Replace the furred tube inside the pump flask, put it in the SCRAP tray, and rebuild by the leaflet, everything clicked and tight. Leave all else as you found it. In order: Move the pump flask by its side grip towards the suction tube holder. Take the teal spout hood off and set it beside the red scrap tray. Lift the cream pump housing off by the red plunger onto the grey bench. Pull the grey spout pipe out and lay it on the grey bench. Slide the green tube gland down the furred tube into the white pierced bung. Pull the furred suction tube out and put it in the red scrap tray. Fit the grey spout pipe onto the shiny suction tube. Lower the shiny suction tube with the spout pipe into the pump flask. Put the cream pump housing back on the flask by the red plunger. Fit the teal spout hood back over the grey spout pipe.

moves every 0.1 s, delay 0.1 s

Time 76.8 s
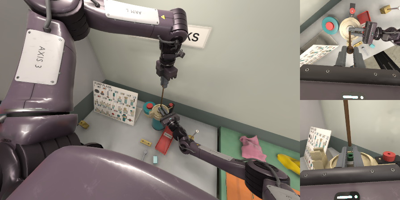C551 R519651359453498588588500547013e592606255 L520599358500600500548500412016e453514325

R499487500501500500500e504493505
R498484499505500502500
R499483498510500505500
R500481499516500509500
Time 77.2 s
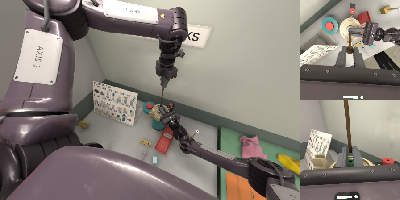C551 R518645359453494588588499547013e594604255 L519598357500600500548500412016e452513324

R500479499519500511500
R500480498519500510500
R501484498515500508500
R501490497510500505495
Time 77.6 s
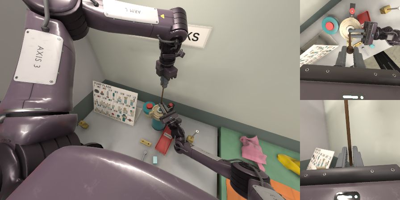C551 R518637359455464582588500548013e583612254 L519598357500600500548500412016e453514324

R500495497
R500498498501500501495
hold
R500499499500500500497
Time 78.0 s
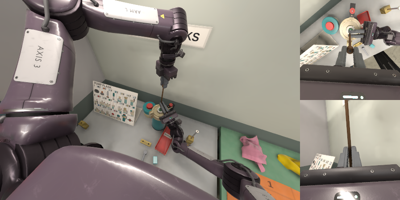C551 R519635358457458580588500548007e577615254 L519598357500600500548500412016e453514324

R500499499
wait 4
L500500498500500500528
hold
hold
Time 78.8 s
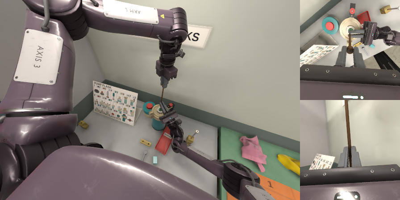C551 R519635358457458580588500548006e577615254 L519598357500600500548500412016e453514324

hold
hold
hold
hold
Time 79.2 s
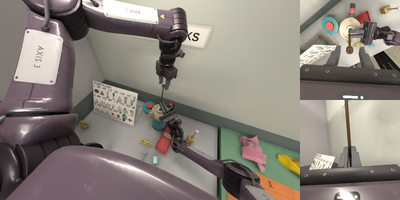C551 R519635358457458580588500548006e577615254 L519599357500600500548500412044e453514324

hold
hold
L500499498
L501499497
hold
L500499498
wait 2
R501499497500501500500 L500491498500497500500
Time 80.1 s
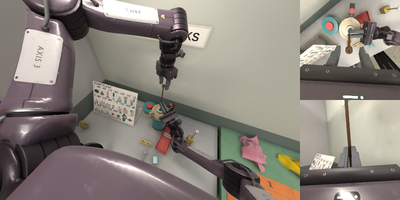C551 R519635359457458580588500548006e577615254 L520598357500600500548500412044e453514324

R502499495499501500500 L500484498500494500500e504492494
R503499494498501500500 L498484498500494500500e503489492
R503499494497502500500 L496487497501494500500e501491494
R504499492495503500500 L494491498500495500500
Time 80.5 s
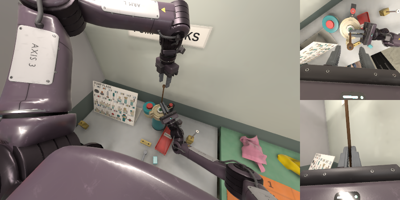C551 R519635357458459581589500546006e580614253 L519593357500600500554500416044e453510322

R507499487493504501500 L492494498500496500500
R510503480487508501500 L492496498500496500500
R511510471481511501500 L492497496500496500500
R510523465478513501500 L492499492500495500500
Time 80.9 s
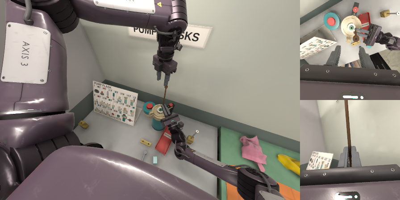C551 R522636352465470589592507539006e589612248 L516591357500600500560500420044e450509321

R507535463476515501500 L491503487500493500500
R504541464475515501500e499510480 L491508482500491500500
R503543466475515501500e493511484 L492512478500490500500
R502543469474515501500 L492514476500489500500
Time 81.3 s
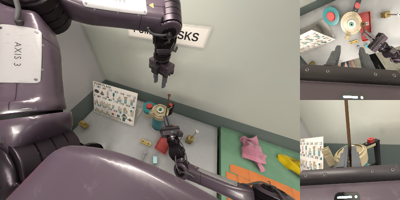C551 R526650337486504599597518513006e594614238 L512592352500600500568500426044e444510322

R502540473474515501500 L493514476500489501500
R502537476474515501500 L493513475500489500500
R502534478474515501500 L493513475500490500500
R501534480473515501500 L494511478500491500500
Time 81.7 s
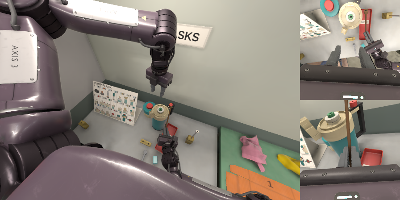C551 R527668325507542590597520483006e588620232 L510599342500600501579500439044e439513323

R500534481474514500500 L495509483500493500500
R501532481475514500500 L497505490500496500500
R501528482477513501500
R500521486482510501500
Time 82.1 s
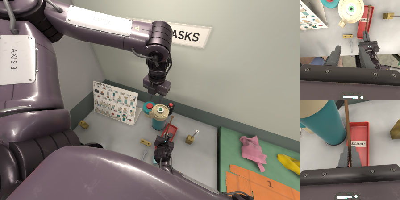C551 R527683317524573564590509457006e578624232 L507603335500600501585500448044e436515324

R500513490488506500500
R500506494494503500500
R500501497
hold
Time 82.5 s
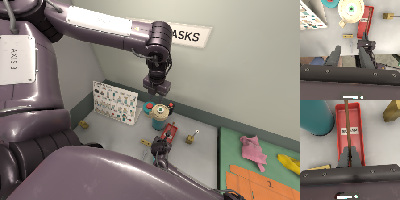C551 R527690313529585545585500447006e572626233 L507603335500600501585500448044e436515324

hold
hold
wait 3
R501499500
hold
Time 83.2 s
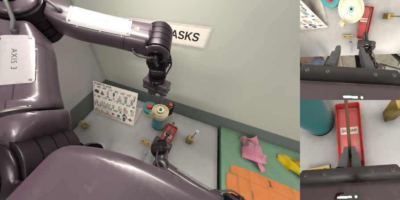C551 R527690313529585545585500447006e572626233 L507603335500600501585500448044e436515324

hold
hold
R500506498499500501500
R500514498498500502500
R499522498496500503500
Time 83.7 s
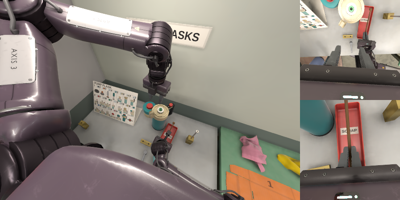C551 R528691313528585545585500447006e571626231 L507603335500600501585500448044e436515324

R499527499495500503500
R499529498495500503500
R500527498495499504500
R500521499497499503500
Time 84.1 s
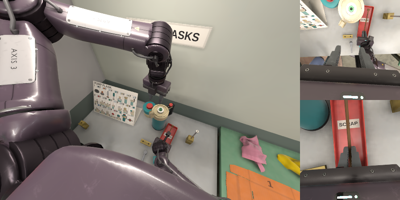C551 R527703313525589538584500446006e565629226 L507603335500600501585500448044e436515324

R500515498498500502500
R500511498
R500508499500500500516
R500504499
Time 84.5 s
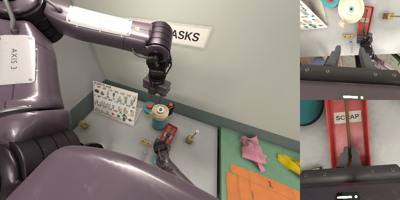C551 R527711313521591535585500447006e561629225 L507603335500600501585500448044e436515324

hold
hold
hold
hold
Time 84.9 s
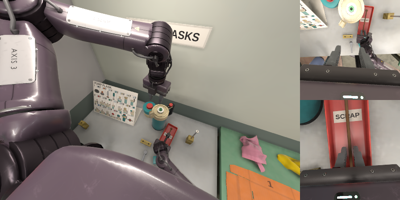C551 R527712313522591535585500447022e561629225 L507603335500600501585500448044e436515324

hold
hold
R501491499 L499507497500499500506e502500501
R501481499 L497516494500498500500
R505468498 L495527491500497500500
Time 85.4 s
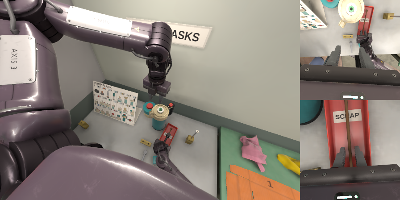C551 R527711313522591535585500447022e561629225 L507604335500600501585500448044e436515324

R510458497501499500522e523498494 L493538489500496500500
R519455496507492500500e536494482 L491544487500495500500
R527456494514484500500e548488468 L491546486500495500500
R534460491517480499500e552481455 L491547485500495500500
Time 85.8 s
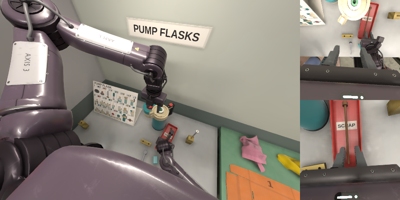C551 R532694312520590540587502451022e573628221 L504620331500600500588500453050e436522328

R538464490518479499500 L492547484501495500500
R540466491518479499500 L492547484501495500500
R539466492518479500500 L491547484500495500500
R539467493518478500500 L491547483e501538510
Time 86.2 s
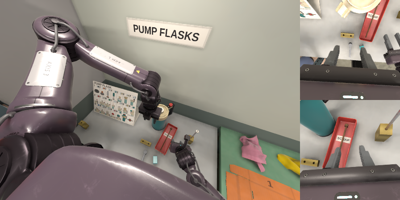C551 R547678308505576565598510482044e595615202 L500641325499600501592501460050e438533333

R540469495518478500500 L492547482500499499500e497548508
R541470498518478500500 L491546481
R541471499518479500500 L491546480
R540472501517480500500 L493545479e503542499
